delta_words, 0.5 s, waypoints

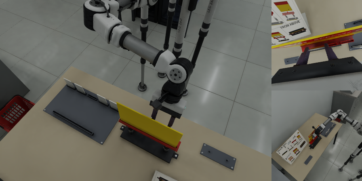R 71 631 259, -20 91 -37, -87 0 49, 51. Base. Camera 869, -3 84 54, 100 3 0

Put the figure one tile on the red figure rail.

R right 2 down 12 away 3 tipaway 1 close 1 B500500500
